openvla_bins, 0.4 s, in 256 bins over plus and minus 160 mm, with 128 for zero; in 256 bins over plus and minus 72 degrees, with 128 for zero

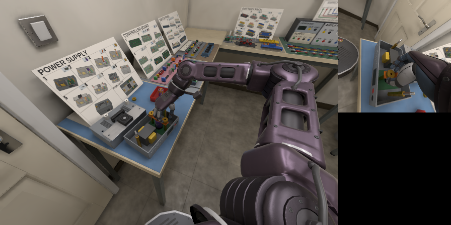R -15 21 524, 1 70 72, -91 31 -29, 25, tips 13 20 105, 20 58 106, 5 58 105, -8 34 55, -18 33 50. Base. Head -31 46. Camera 484, 0 -70 -72

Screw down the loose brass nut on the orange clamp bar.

127 132 132 127 83 83 80 128 128 128 128 128 128 128 128 128 128 128 128 128 128 128 128 128 128 128 128
